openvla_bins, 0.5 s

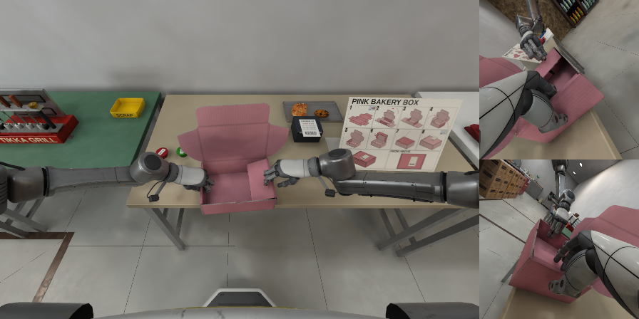R 125 86 751, -36 47 80, -92 -33 -22, 31, tips 14 24 134, 26 78 136, 7 63 125, -11 44 71. L -136 112 782, 15 43 89, -99 13 11, 7, tips 16 -37 134, 24 -61 134, 6 -60 133, -11 -47 60. Base. Head 0 52. Camera 733, 0 -62 -79

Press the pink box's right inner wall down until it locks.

122 129 136 139 159 70 116 129 135 127 128 126 127 126 129 126 128 128 128 127 128 128 128 128 128 0 128 129 128 128 129 128 128 129 128 128 128 128 128 128 128 128 128
